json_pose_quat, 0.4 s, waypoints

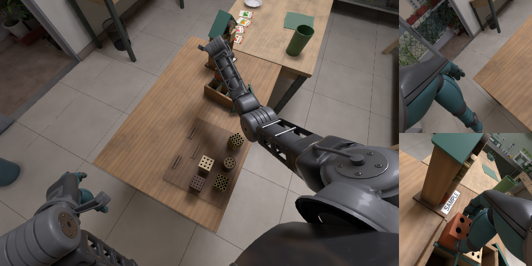R 596 -614 136, 1 -2 -100, 14 -99 2, 49, tips 15 11 124, 24 74 125, 6 75 125, -10 44 55. L 439 130 318, 0 0 -100, -100 0 0, 96, tips 15 12 123, 21 -106 124, 4 -106 125, -13 -107 122. Base. Camera 202 -43 794, 29 -30 -91, -71 -70 0
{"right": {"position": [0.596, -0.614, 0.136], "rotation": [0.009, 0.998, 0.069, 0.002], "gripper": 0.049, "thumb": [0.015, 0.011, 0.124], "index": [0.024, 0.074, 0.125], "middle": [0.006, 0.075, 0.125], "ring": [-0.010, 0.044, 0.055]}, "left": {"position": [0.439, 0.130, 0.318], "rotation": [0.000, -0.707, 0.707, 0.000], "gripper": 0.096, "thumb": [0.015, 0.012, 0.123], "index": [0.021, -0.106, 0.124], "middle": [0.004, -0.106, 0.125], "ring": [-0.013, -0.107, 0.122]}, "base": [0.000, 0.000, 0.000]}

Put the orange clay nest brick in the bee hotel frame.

{"right": {"position": [0.595, -0.614, 0.105], "rotation": [0.002, 0.998, 0.069, 0.005], "gripper": 0.034, "thumb": [0.016, 0.026, 0.123], "index": [0.023, 0.067, 0.124], "middle": [0.007, 0.066, 0.123]}}
